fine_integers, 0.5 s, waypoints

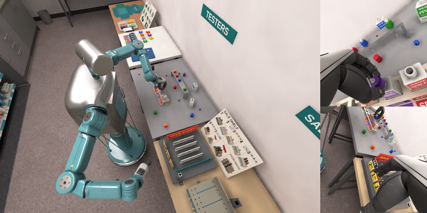R 280 -484 188, 0 0 -100, 51 86 0, 96, tips 15 -12 123, 21 106 124, 4 106 125. L 458 233 102, 1 2 -100, -86 -51 -2, 20, tips 15 -29 124, 24 -65 125, 6 -64 125. Base. Camera 380 -660 1114, 3 56 -83, 100 -9 -2
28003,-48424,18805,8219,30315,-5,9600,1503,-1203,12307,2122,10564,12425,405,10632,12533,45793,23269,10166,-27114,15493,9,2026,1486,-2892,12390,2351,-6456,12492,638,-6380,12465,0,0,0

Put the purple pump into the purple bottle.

27993,-48402,18796,8238,30319,-1,9600,1500,-1198,12309,2123,10560,12426,403,10630,12534,45739,23420,9985,-15765,27146,-64,488,1693,-4449,11990,2252,-5710,12292,638,-5780,12264,-1,0,0
